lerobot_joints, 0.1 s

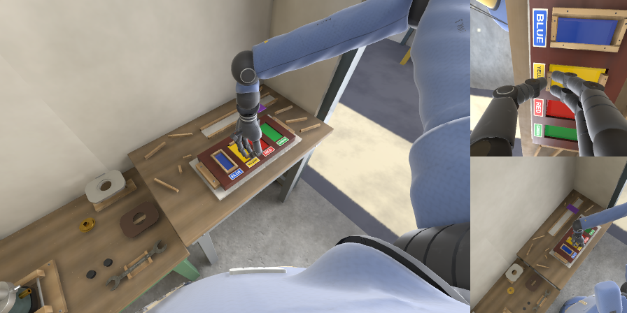R joints 101 37 -118 119 -71 2 142, 612 -193 83, -10 -5 -99, 89 44 -11, 5, tips 0 -14 176, 15 14 178, -15 14 178. Torso joints 796. Base. Head -13 53. Camera 129 -23 743, 58 -13 -80, -23 -97 0
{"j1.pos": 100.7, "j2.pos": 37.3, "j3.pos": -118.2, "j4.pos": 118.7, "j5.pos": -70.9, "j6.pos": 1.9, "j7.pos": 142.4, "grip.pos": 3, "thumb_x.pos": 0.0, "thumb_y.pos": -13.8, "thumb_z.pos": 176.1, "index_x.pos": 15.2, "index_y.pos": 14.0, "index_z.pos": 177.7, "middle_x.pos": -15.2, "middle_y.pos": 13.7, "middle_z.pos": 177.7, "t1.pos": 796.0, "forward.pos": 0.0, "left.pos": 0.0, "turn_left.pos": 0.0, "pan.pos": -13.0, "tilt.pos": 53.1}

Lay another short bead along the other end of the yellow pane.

{"j1.pos": 100.2, "j2.pos": 37.5, "j3.pos": -118.1, "j4.pos": 117.9, "j5.pos": -70.5, "j6.pos": 2.8, "j7.pos": 141.3, "grip.pos": 0, "thumb_x.pos": 0.0, "thumb_y.pos": -5.7, "thumb_z.pos": 171.9, "index_x.pos": 15.2, "index_y.pos": 7.4, "index_z.pos": 175.5, "middle_x.pos": -15.2, "middle_y.pos": 7.0, "middle_z.pos": 174.7, "t1.pos": 796.0, "forward.pos": 0.0, "left.pos": 0.0, "turn_left.pos": 0.0, "pan.pos": -13.1, "tilt.pos": 52.9}
